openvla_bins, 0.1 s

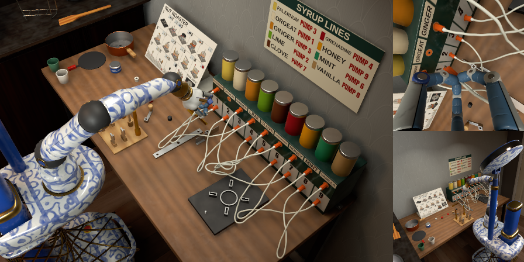R 37 -90 1568, 50 33 80, -71 68 17, 2, tips 0 -8 129, 9 1 134, -9 1 134. Base. Camera 1324, 0 -65 -76

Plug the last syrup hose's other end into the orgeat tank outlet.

137 124 140 128 123 122 9 128 128 128 128 128 128 128 128 128 128 128 128
